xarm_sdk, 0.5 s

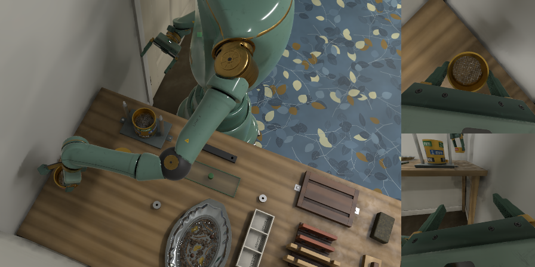R 291 -110 768, 63 76 -13, 76 -59 26, 110. L 608 395 895, 36 2 -93, 9 -100 1, 83. Base. Camera 281 776 2083, -10 -38 -92, -99 12 6
right.set_servo_cartesian([290.6, -110.3, 768.0, 115.7, -72.9, 115.7])
right.set_gripper_position(850)
left.set_servo_cartesian([608.3, 395.0, 895.4, 179.4, -21.2, 5.4])
left.set_gripper_position(640)
base.move(0.0, 0.0, 0.0)

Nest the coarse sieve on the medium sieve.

right.set_servo_cartesian([290.6, -110.4, 768.0, 116.3, -73.0, 115.1])
left.set_servo_cartesian([608.1, 394.1, 914.8, 179.3, -21.0, 5.5])
left.set_gripper_position(563)
base.move(0.1, 0.0, 0.0)
